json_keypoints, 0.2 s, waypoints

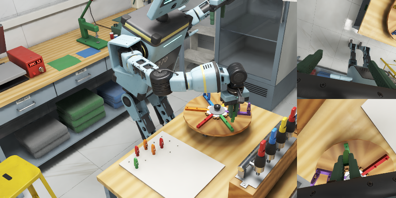R 611 -217 172, -1 0 -100, -59 -80 1, 12. L 277 257 399, 0 0 -100, 0 -100 0, 110. Base. Camera 1044 -1263 1023, -55 62 -56, 78 61 -8
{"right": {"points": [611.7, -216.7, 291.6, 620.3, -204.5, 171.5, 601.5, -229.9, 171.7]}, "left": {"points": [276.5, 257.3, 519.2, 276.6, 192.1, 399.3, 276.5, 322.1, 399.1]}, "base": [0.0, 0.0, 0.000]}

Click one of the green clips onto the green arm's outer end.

{"right": {"points": [612.1, -218.5, 285.1, 617.7, -210.9, 165.0, 605.8, -226.9, 165.1]}, "left": {"points": [276.4, 256.8, 519.5, 276.6, 191.6, 399.7, 276.4, 321.6, 399.4]}, "base": [0.0, -0.2, 0.000]}
